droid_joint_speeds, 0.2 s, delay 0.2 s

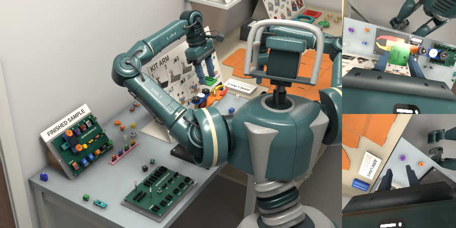R joints 110 34 -98 87 -75 94 -34, 504 -160 932, 1 -1 -100, -100 6 -1, 38. L joints 124 38 -93 99 -41 98 -72, 354 104 1052, -26 -22 -94, -65 76 1, 51. Torso joints 253. Base. Camera -1143 664 1935, 81 -23 -54, -27 -96 0

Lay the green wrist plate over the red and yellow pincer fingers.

[0.00, 0.00, 0.00, 0.00, 0.00, 0.00, 0.00, 0.66, -0.05, -0.18, 0.03, 0.08, -0.01, -0.20, 0.17, 0.64, 0.000, 0.000, 0.000, 0.00]
